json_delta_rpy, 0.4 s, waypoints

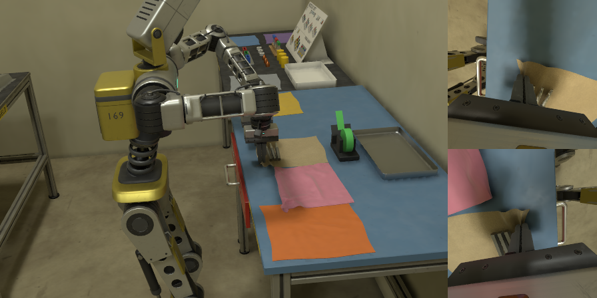R 370 85 893, 0 0 -100, -100 1 0, 2. L 374 219 893, 0 0 -100, 100 0 0, 2. Base. Camera 172 -1479 1713, 4 90 -44, 100 -7 -6

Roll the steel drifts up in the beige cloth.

{"right": {"position": {"x": 2.9, "y": -0.3, "z": 2.0}, "rotation": {"roll": -0.2, "pitch": 1.2, "yaw": 0.0}}, "left": {"position": {"x": 2.5, "y": 0.1, "z": 2.0}, "rotation": {"roll": 0.0, "pitch": 1.5, "yaw": 0.0}}, "base": {"forward": -0.1, "left": 0.0, "turn_left": 0.0}}
